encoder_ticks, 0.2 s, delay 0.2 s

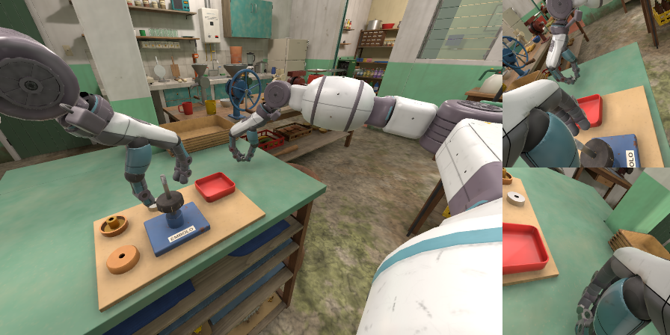R joints -27 92 68 104 101 -58 -16, 674 -522 53, 0 0 -100, 87 50 0, 10, tips 21 41 153, 29 74 154, 6 70 155. L joints 127 21 -73 111 88 -70 15, 588 -193 148, 0 1 -100, -23 97 0, 65, tips 21 -15 153, 30 -99 154, 6 -101 155. Torso joints 281. Base. Camera 237 -67 393, 56 -64 -52, -75 -66 0
1742,3097,2821,3235,3203,1383,1866,10,21,41,153,29,74,154,6,70,155,3498,2284,1212,3313,3048,1253,2222,65,21,-15,153,30,-99,154,6,-101,155,281,0,0,2048

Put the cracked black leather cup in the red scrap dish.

1741,3097,2821,3235,3202,1383,1866,0,24,56,148,29,63,150,6,68,154,3474,2290,1194,3326,3018,1272,2225,53,22,-21,153,30,-93,154,6,-94,155,282,0,0,2048
